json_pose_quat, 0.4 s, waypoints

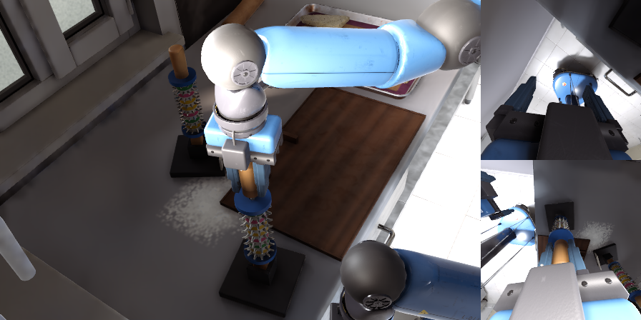R 656 103 280, 0 0 -100, 99 -16 0, 28. L 488 257 82, 0 0 -100, 0 -100 0, 94. Base. Camera 550 561 818, 17 -67 -72, -98 -14 -10
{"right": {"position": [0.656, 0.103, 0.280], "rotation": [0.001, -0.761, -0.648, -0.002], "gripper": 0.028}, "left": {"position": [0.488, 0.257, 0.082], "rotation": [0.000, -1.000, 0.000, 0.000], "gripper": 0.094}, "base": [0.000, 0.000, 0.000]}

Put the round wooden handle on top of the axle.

{"right": {"position": [0.655, 0.102, 0.273], "gripper": 0.000}}
